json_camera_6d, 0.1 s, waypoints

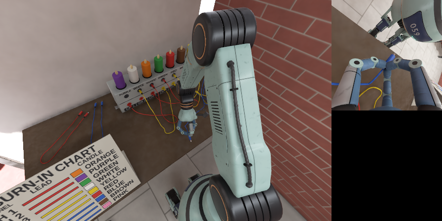R 122 128 711, 12 94 31, -77 28 -58, 1, tips 0 -9 132, 5 3 130, -8 6 133. Base. Head -28 54. Camera 710, 0 -59 -81
{"arm": {"position": [0.122, 0.128, 0.711], "rotation": [0.631, 0.168, -0.757, -0.766, 0.284, -0.576], "gripper": 0.001, "thumb": [0.000, -0.009, 0.132], "index": [0.005, 0.003, 0.130], "middle": [-0.008, 0.006, 0.133]}, "base": [0.000, 0.000, 0.000], "head": [-0.487, 0.940]}

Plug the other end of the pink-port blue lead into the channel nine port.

{"arm": {"position": [0.126, 0.084, 0.663], "rotation": [0.631, 0.168, -0.757, -0.766, 0.283, -0.576], "gripper": 0.000, "thumb": [0.000, 0.002, 0.124], "index": [-0.006, -0.003, 0.121], "middle": [0.006, -0.003, 0.121]}, "base": [0.000, 0.000, 0.000], "head": [-0.481, 0.940]}
